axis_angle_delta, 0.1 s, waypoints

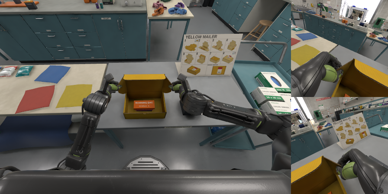R 487 -137 984, 54 54 -65, 71 -70 0, 0, tips 16 45 121, 19 57 124, 3 57 123, -12 53 120, -27 56 110. L 487 138 985, 54 -53 -65, -71 -71 -1, 0, tips 17 -45 122, 20 -58 124, 3 -56 124, -12 -58 120, -27 -56 109. Base. Head 0 54. Camera 94 -1 1430, 59 0 -81, 0 -100 0

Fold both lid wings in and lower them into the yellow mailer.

right position: -0.4 1.3 -0.2; rotation: 0.20 0.21 0.96 1.7; thumb: 0.3 2.3 -1.3; index: 0.1 -2.0 -0.9; middle: 0.1 -0.5 -0.2; ring: 0.0 -0.1 0.0; little: 0.0 0.0 0.0
left position: -0.5 -1.2 0.0; rotation: -0.15 0.05 0.99 2.4; thumb: 0.2 -2.5 -1.4; index: 0.0 1.8 -0.8; middle: 0.1 0.7 -0.3; ring: 0.0 0.1 0.0; little: 0.0 -0.2 0.0
base: 0.0 0.0 0.0
head: -0.6 -0.2
